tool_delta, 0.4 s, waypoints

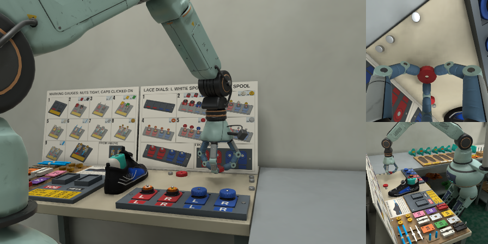R 93 226 813, 1 100 1, -98 1 -22, 33, tips 0 -24 132, 21 12 132, -22 12 132. Base. Camera 265, 0 10 100, 100 4 0

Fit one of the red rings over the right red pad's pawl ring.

R561602486499501500485t500504498i494497497m506497497 B500500500
